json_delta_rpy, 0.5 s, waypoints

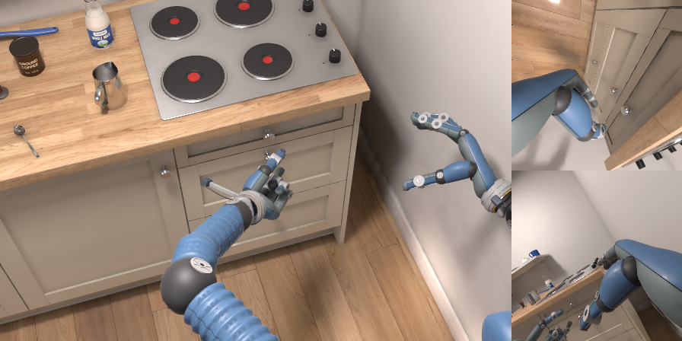R 766 -165 938, 55 79 -26, 82 -46 35, 154, tips 26 -17 196, 37 167 199, 7 168 200, -22 168 194. L 935 155 796, 69 -72 3, -4 0 100, 34, tips 26 -33 198, 27 -117 200, 11 -70 120, -18 -65 107. Camera -229 520 2385, 59 -15 -80, -29 -96 -3

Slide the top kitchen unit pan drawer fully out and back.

{"right": {"position": {"x": -0.6, "y": 0.1, "z": 1.0}, "rotation": {"roll": 0.1, "pitch": -0.1, "yaw": 0.1}}, "left": {"position": {"x": 18.4, "y": -1.2, "z": 3.4}, "rotation": {"roll": -2.2, "pitch": 2.0, "yaw": 0.9}, "thumb": {"thumb_x": 0.1, "thumb_y": 0.4, "thumb_z": 0.0}, "index": {"index_x": -0.1, "index_y": 0.0, "index_z": 0.1}, "middle": {"middle_x": -0.3, "middle_y": 0.1, "middle_z": 0.0}, "ring": {"ring_x": 0.1, "ring_y": 0.0, "ring_z": 0.6}}}
